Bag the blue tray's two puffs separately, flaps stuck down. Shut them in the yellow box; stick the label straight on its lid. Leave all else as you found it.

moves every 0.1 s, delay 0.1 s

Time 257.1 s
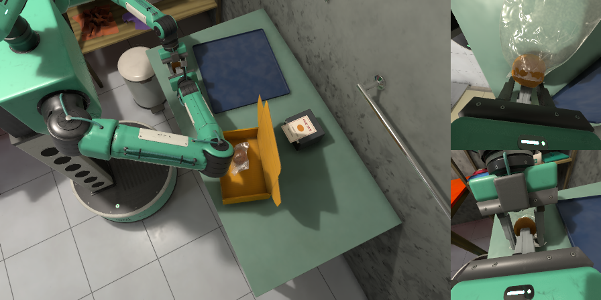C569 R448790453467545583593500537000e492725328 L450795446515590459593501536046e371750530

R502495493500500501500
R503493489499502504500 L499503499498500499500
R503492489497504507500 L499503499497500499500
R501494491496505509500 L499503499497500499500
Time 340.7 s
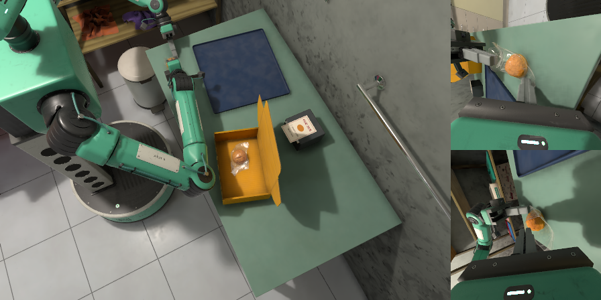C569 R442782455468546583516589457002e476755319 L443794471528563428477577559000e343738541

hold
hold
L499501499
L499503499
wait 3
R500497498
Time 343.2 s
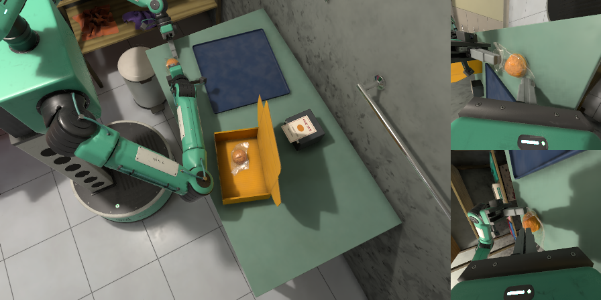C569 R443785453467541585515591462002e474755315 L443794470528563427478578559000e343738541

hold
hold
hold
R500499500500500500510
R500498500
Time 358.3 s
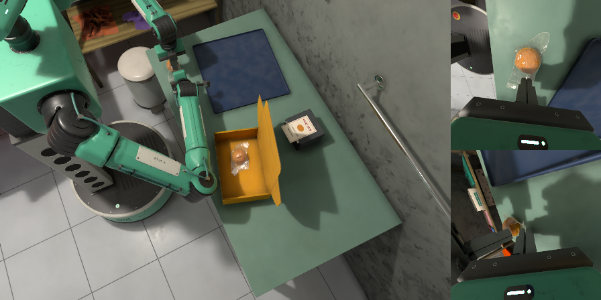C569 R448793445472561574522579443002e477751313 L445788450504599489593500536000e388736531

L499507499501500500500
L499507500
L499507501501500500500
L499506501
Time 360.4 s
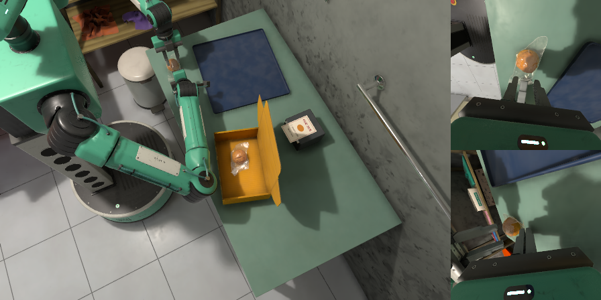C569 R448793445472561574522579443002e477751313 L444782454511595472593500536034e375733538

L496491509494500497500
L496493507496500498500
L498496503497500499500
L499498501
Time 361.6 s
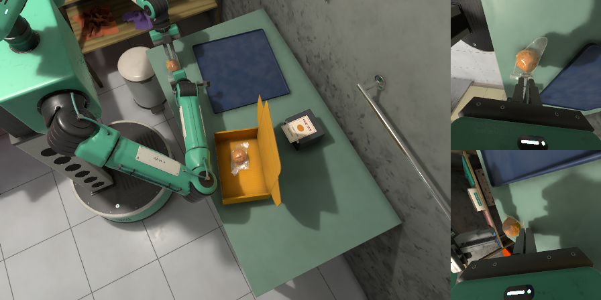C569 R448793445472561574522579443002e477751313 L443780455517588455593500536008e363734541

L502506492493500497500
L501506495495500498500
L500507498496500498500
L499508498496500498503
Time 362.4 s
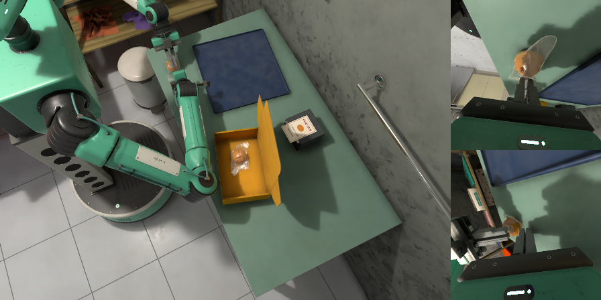C569 R448793445472561574522579443002e477751313 L445787452522578442593500536006e358739540

L499502499499500499500
L499500499
hold
hold
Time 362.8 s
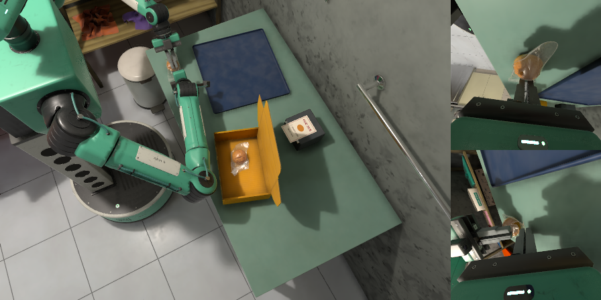C569 R448793445472561574522579443002e477751313 L445788452523577440593500536006e357740539

hold
hold
hold
R499498500498500499500
R499497500496500498500
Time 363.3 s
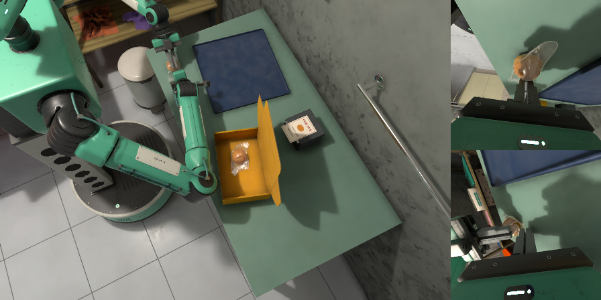C569 R448793445472561574522579443002e477751313 L445788452523577440593500536006e357740539

R499495500495500498500
R499495500494500498500
R499495501493500497500e508491513
R499495501493500497500
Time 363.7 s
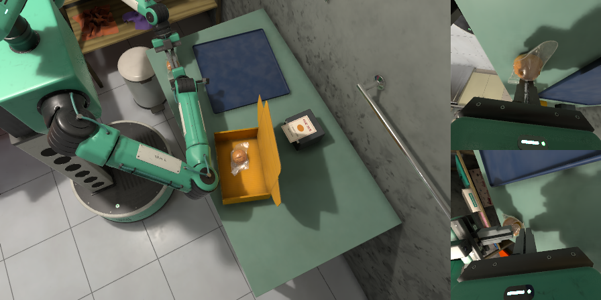C569 R448792445473567569524574437002e479749316 L445788452523577440593500536006e357740539

R499495501493500497500
R499495501493500497500
R499495501493500497500
R498495502494500497500
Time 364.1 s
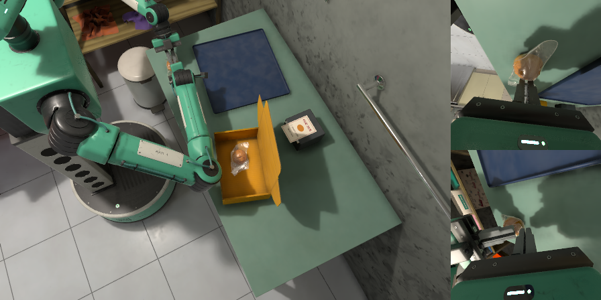C569 R448790446476575562527566430002e482746322 L445788452523577440593500536006e357740539

R498496501495500498500
R499497501496500499500
R499498500497500499500
hold
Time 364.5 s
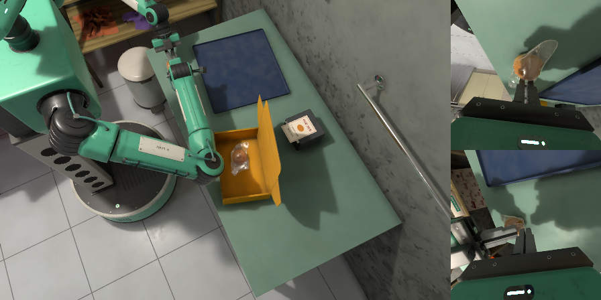C569 R447788447478580556529560425002e484744327 L445788452523577440593500536006e357740539

hold
hold
L499497500
R499498500499500500500 L498495502
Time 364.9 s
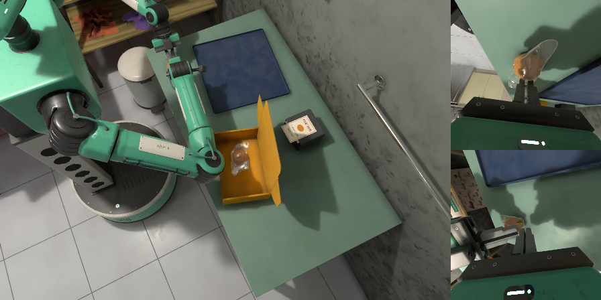C569 R447788447479581555529559425002e484744328 L445788452523577440593500536006e357740539

R498497502498500500500 L498493503
R498497503498500499500 L498491504
R499498502498500499500 L498490505
R499498502498500499500 L497491505
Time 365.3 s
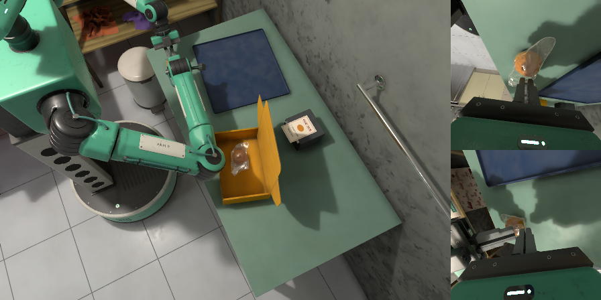C569 R447788448479582553530557423002e484743330 L444785454523577440593500536006e356738540

R498497502 L496493507
R498498502498500499500 L495495510
R498498502498500499500 L494497513
R498498502498500499500 L493499514
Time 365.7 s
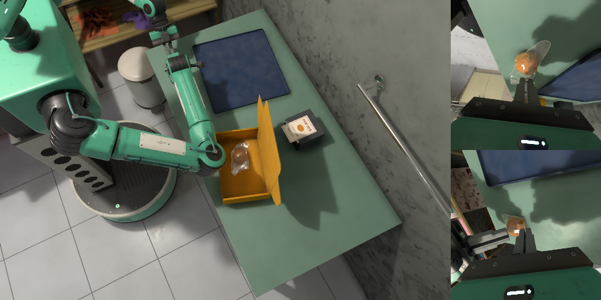C569 R447787449480584550530554422002e485743333 L442783457523577440593500536006e353736542

R498498502 L494501513
R498498502498500499500 L495503511
R498498502 L497506507
R498498503498500499500 L498509504
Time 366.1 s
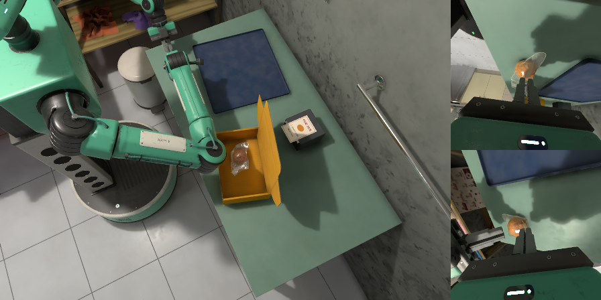C569 R446787451481586548531552420002e485742336 L440784463523577440593500536006e348733543

R499499502 L498509501
R499498501 L499507500
L499504499
hold
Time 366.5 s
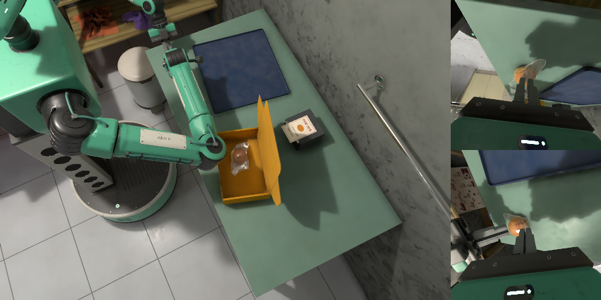C569 R446786452482586547531550420002e485741338 L440788464523577440593500536006e347734543

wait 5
R500500498
hold
hold
hold
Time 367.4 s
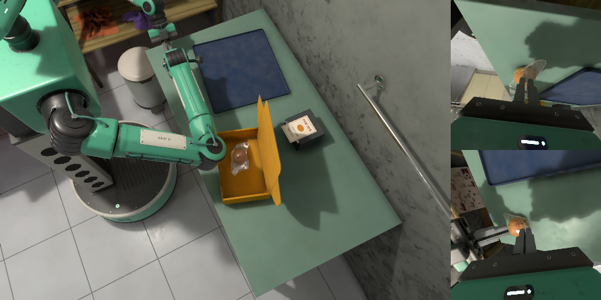C569 R446786451482586547531550420002e485742338 L440788464523577440593500536006e347734543

R499498500499500500500 L500499500499500500500
R499498501 L500500500
R498498503498500499500 L499501501498500499500
R498499503498500499500 L498501501497500499500
R498499503498500499500 L498501501497500499500
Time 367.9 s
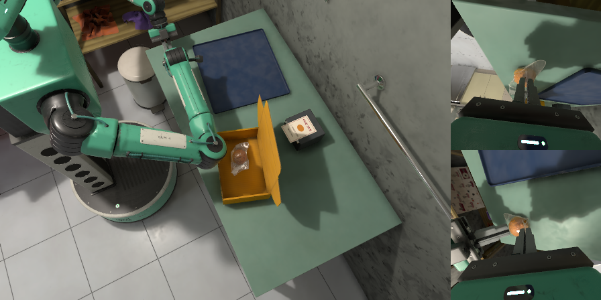C569 R445786452482587546531549419002e486741340 L440788464523576439593500536006e346735543

R498499503498500499500 L499501500497500499500
R498499503498500499500 L499501500e499498501
R498499503498500499500 L499500500499500499500
R498499502498500499500 L499500500
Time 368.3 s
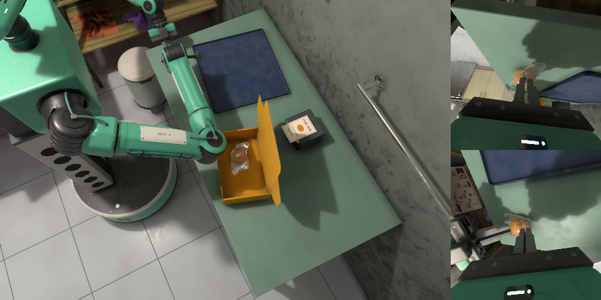C569 R445786454483589542532546417002e486740344 L439789465525573436593500536006e344734543

R498499502
hold
hold
hold
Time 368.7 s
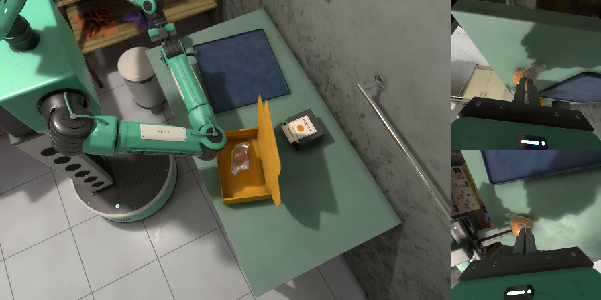C569 R444786455484590541532544416002e486740346 L439789465525572436593500536006e344734543

R499500500499500500490
R498500501498500499500
R498500502498500499500e502495509
R498500502498500499510
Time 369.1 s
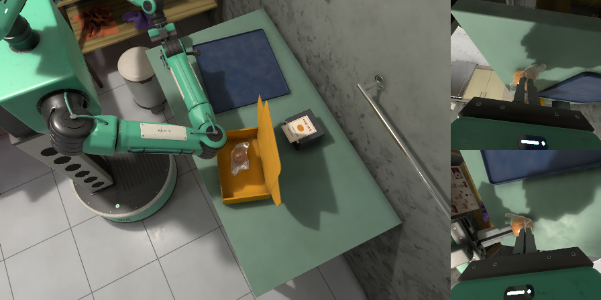C569 R444786456485591540533542416002e486740347 L439789465525572436593500536006e344734543

R499499502499500499506
R499498502
R499498502500500500505
R498498502500500500508
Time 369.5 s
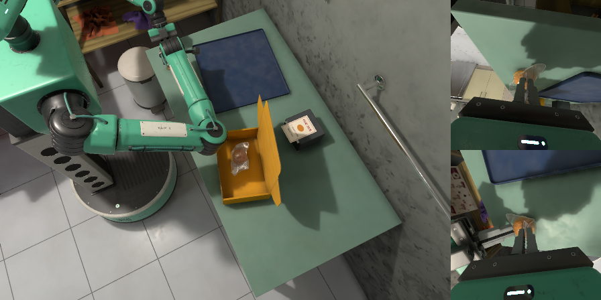C569 R443786457485591538533541415005e486738350 L439789465525572436593500536006e344734543

R498498502
hold
hold
R500499499
R499499500499500500500
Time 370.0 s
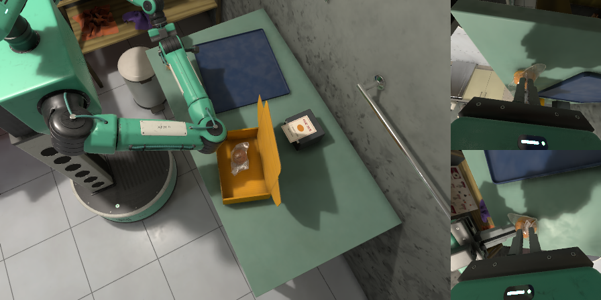C569 R443786458485591538533541415013e486738351 L439789465525572436593500536006e344734543

R499499501
R498499502498500499500
R498498503497500499500
R498498503497500499500
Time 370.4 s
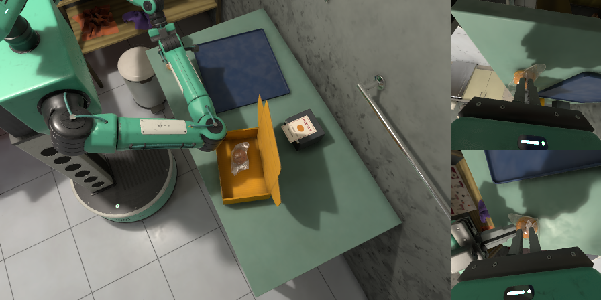C569 R443786459486592536533538414013e486738353 L439789465525572436593500536006e344734543

R499498503498500499500
R498499502498500499500
R498499501498500499500
hold
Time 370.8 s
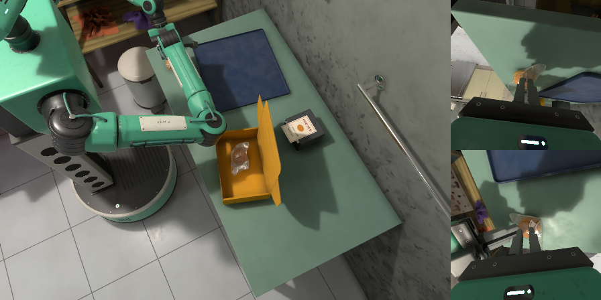C569 R442786461487594532534535413013e486737357 L439789465525572436593500536006e344734543

hold
hold
R500500499499500499500 L499496501
R499501499498500499500 L498494504501500501506
R499501499497500499500 L497492506503500501500
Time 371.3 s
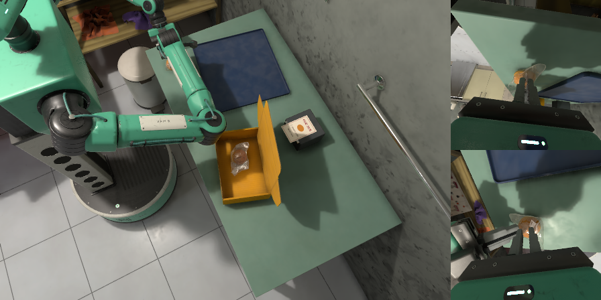C569 R442786461488594531534534412013e485736358 L439789465525572436593500536006e344734543

R499502499496500498500 L496492506504500502513
R500502499496500498500 L497492505504500502500
R500502499496500498500 L498493504504500502516
R500503499497500499500 L498494503505500501500
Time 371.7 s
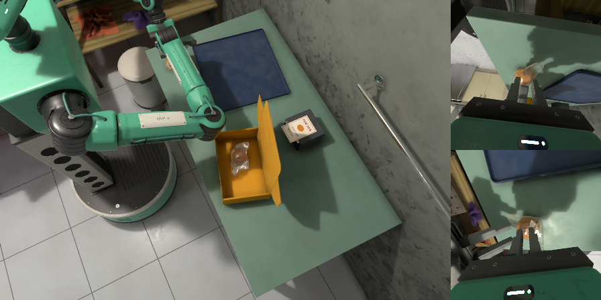C569 R442787461490596526535528411013e485735362 L438786468523576439593501536025e343731544

R499503500 L498494503505500501509
R499503499499500500500 L498495503504500501500
R499502499 L498496502503500502500
hold
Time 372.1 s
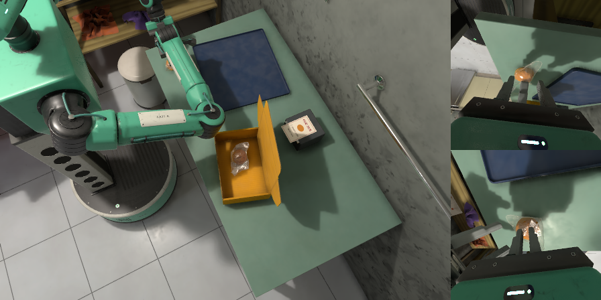C569 R442788461491597523535525410013e484735364 L437784470521580444593500536050e344729545

R500501499 L500498499
hold
hold
hold
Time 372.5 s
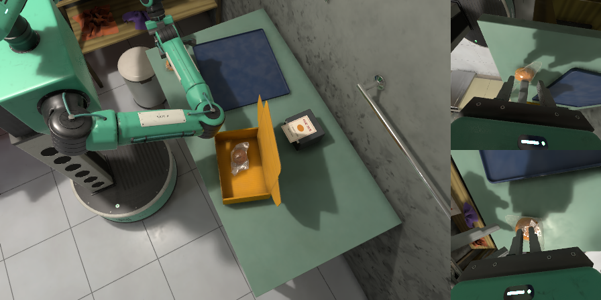C569 R442789461491597523535525410013e484735364 L437783471521581445593501536050e344729545

R500498499
R500496499
R499495499
R499494499
R499493499
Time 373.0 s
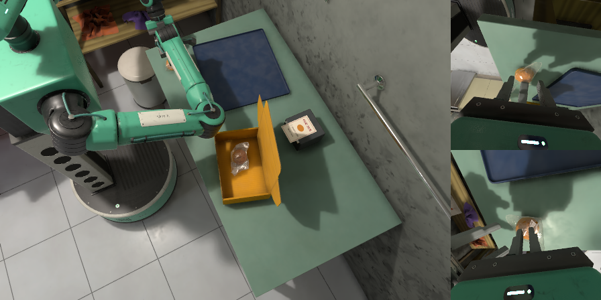C569 R442787461491597523535525410013e485735364 L437783471521581445593501536050e344729545

R499493499
R499495499
R500496499
R500497499
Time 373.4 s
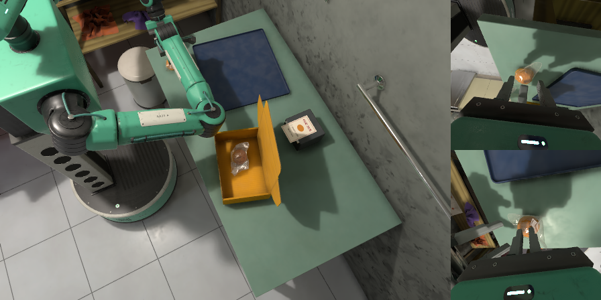C569 R442785461491597523535525410013e485734364 L437783471521581445593501536050e344729545

hold
hold
R502497496
R504495492500500499496
R506495487
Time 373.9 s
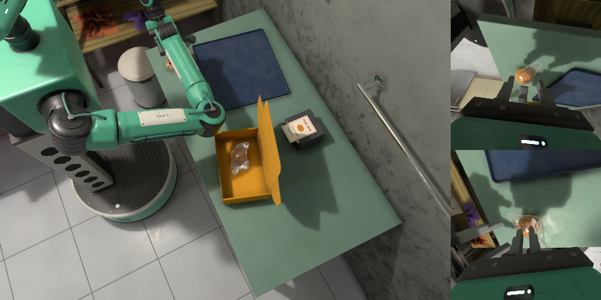C569 R442785461491597523535525410013e485733364 L437783471521581445593501536050e344729545

R507497483500500500494
R508498480
R508500479
R507501478500500500495
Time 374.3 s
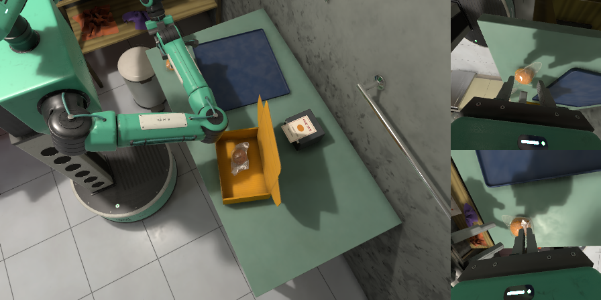C569 R445783454491597523535524410005e487732357 L437783471521581445593501536050e344729545

R505501479
R499501483
R493502487499500500500
R489503491
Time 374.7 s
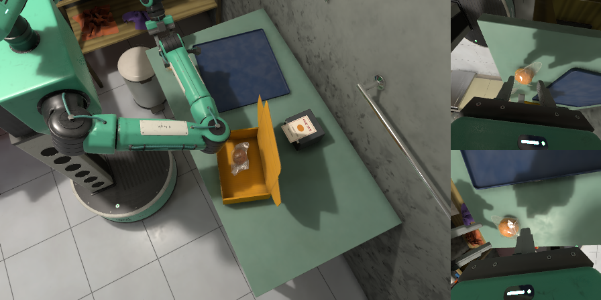C569 R447784446491597523535525410000e489733349 L437783471521581445593501536050e344729545

R486503495499500499500
R488502500499500499500
R491501505
R493500509499500500500e498498514
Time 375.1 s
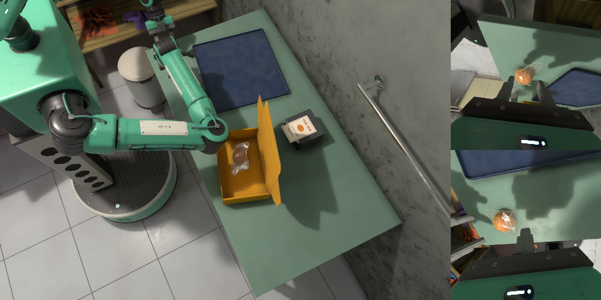C569 R442785445492597521535523409000e488734350 L437783471521581445593501536050e344729545

R494500510
R495500511499500499500
R495500511
R496499510499500499500
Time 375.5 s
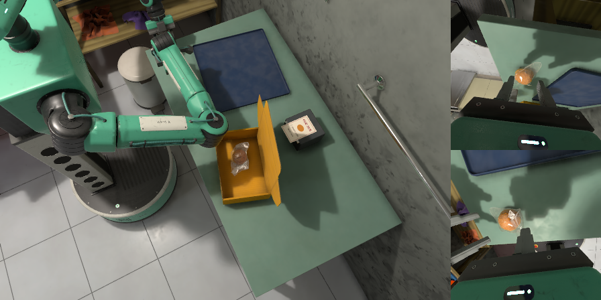C569 R440786449492598520535521409000e487734356 L437783471521581445593501536050e344729545

R496500509498500500500
R496500508498500500500
R497500508499500499500
R497501507499500499500
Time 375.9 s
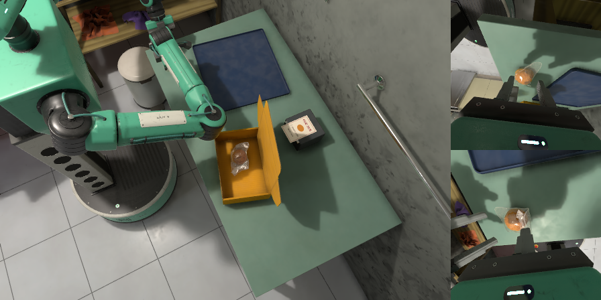C569 R438786454493598517536519408000e485733362 L437783471521581445593501536050e344729545

R497502506
R498502504
R499502502
hold
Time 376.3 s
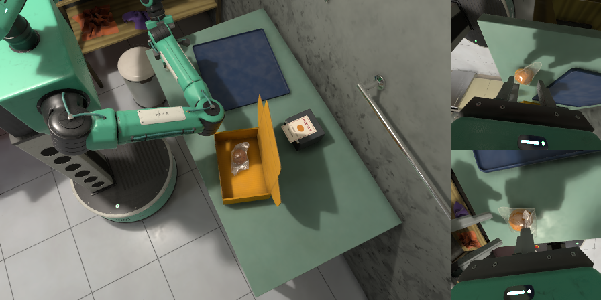C569 R438787457494598516536517408000e484734366 L437783471521581445593501536050e344729545

hold
hold
R500500499 L499499500500500500505
R500501500 L498499500500500500513
R499503500 L498499501
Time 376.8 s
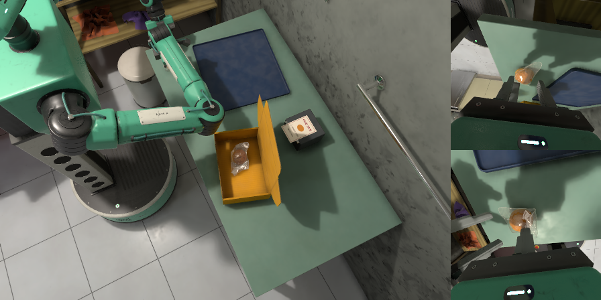C569 R438788457494598516536517408000e484734366 L437783471521581445593501536063e344729545

R499503499 L497499502500500500507
R500503499 L497499502
R500504499 L497499502501500500505
R500504499 L497499501
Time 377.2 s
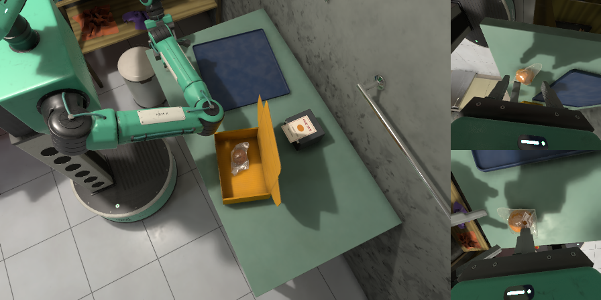C569 R438789457494598516536517408000e484735366 L436783472521581445593501536070e343728545

R500504499 L498499501
R500503499
R499503499
hold
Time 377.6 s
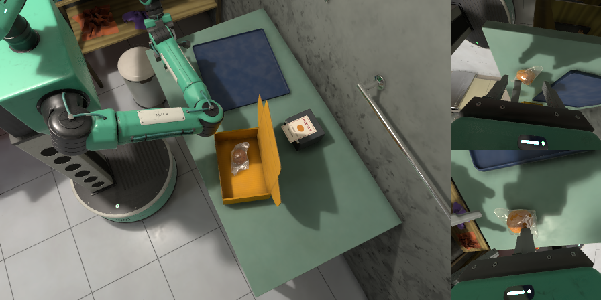C569 R438791457494598517536518408000e483736366 L436783473521581446593501536075e342728545

R500501499
hold
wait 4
R500497499
R500494499
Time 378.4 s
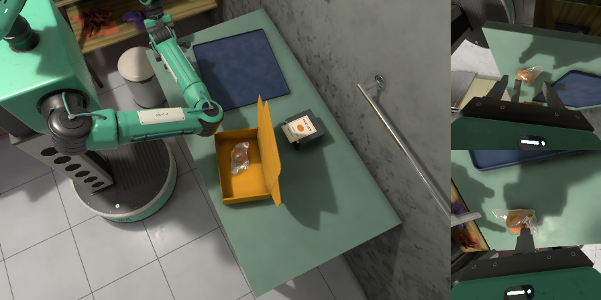C569 R438791457494598516536518408000e483736366 L436783473521581446593501536075e342728545

R500491499
R500489498
R501487498
R502487498501500500500
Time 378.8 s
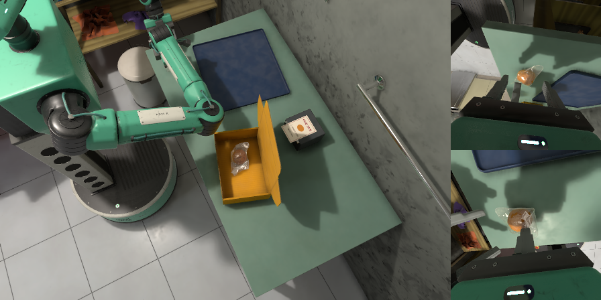C569 R438788457494598516536517408000e484734366 L436783473521581445593501536075e342728545

R505486497502500501500
R507485497
R508486497502500501500
R506489497
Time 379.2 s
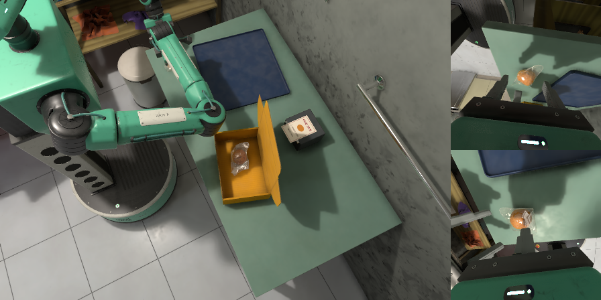C569 R440782457493598518535520409000e486732364 L436783473521581446593501536075e342728545

R503493498
hold
L499500499
hold
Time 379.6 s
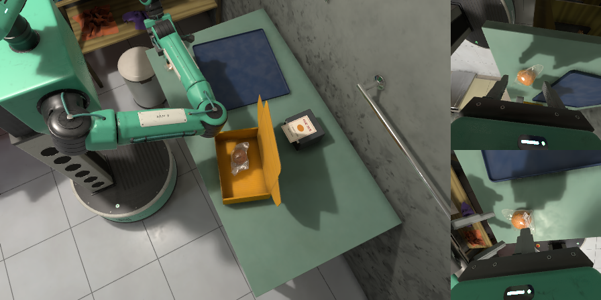C569 R442779456492598519535521409000e487730362 L436783473521581446593501536075e342728545

R499500499501499500510 L499498499
R500500499501496499507 L498490503
R500499499501491497510 L496482508
R500499500502487496500 L493475514
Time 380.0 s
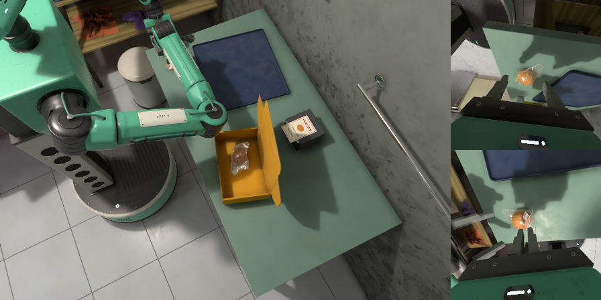C569 R442780456492598520538521410009e487730362 L435782473521581446593501536075e342727545

R499499501503484496511 L491471519500500500491
R500499500503482496500 L488471527
R501499500503482496506 L486473534500500500485
R501499500503482496500 L484476540
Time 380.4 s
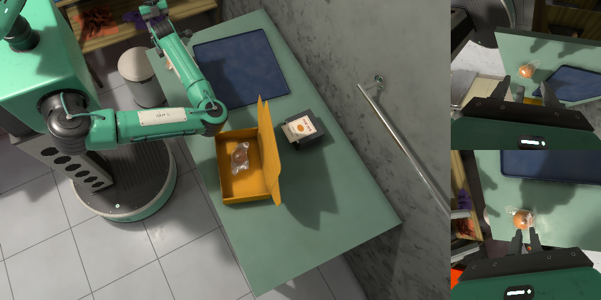C569 R442780457493597522561521423022e488728362 L431770484521581446593500536057e331717547

R500499501504482495506e503492499 L483479541500500500494
R500500500504482495500 L484483536
R500500500503482496507 L488486528
R500499500503482496500 L494492514500500500500
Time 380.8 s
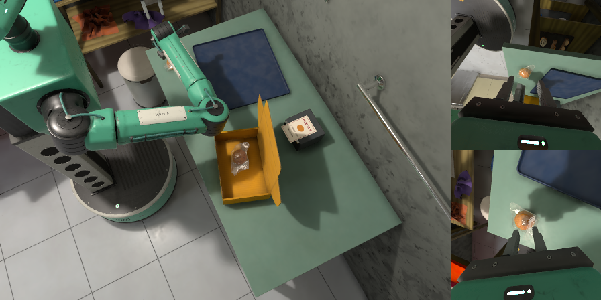C569 R442780457494597525578520441028e488726362 L425762499521581446593500536051e323711547

R500499501503482496506 L498497504
R500500501503483495500
R500499501503483495506
R499499500503482496500
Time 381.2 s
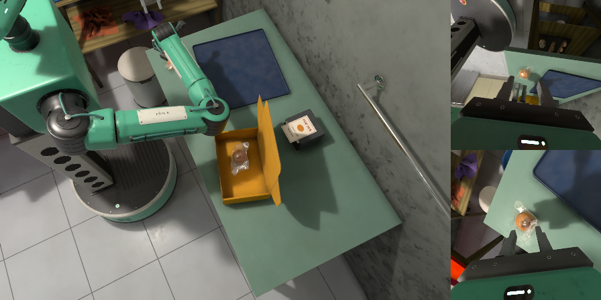C569 R442780458493596527593516467047e489723361 L424761503521581445593500536051e320709546

R499499500503482496507
R500499500503482496500
R500499500503482495506
R500500501503482495500
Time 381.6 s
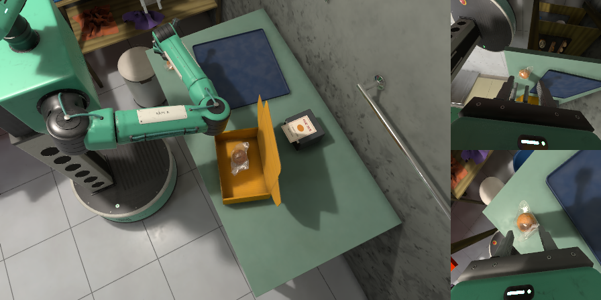C569 R442780459492595529599512490054e490722361 L424761503521581445593500536051e320709546

R499499501503482496506
R500499500503483496500
R500499500503483496504
R500499500503485496500
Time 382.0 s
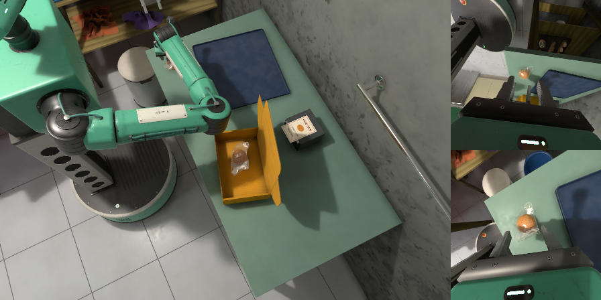C569 R442780460490595531599505516066e490720360 L424761503521581445593500536051e320709546

R500499500502488497500
hold
R499500499501498500500
hold
